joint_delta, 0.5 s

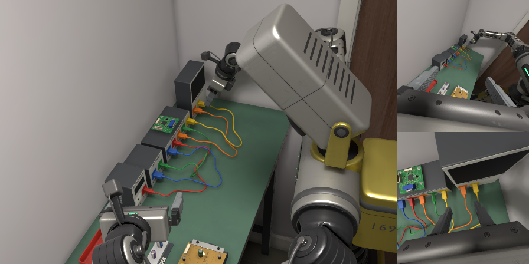R joints -3 89 -8 96 81 -55 16, 439 -519 116, 42 -6 -91, -11 -99 1, 52. L joints 47 55 -6 113 -59 85 -21, 379 185 400, 15 -89 -43, -98 -20 8, 110. Torso joints 466. Base. Camera 102 704 1071, 23 -72 -66, -96 -26 -6

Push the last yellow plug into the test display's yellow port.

R596721369735538594730516 L500499501500499501501500 B500500500
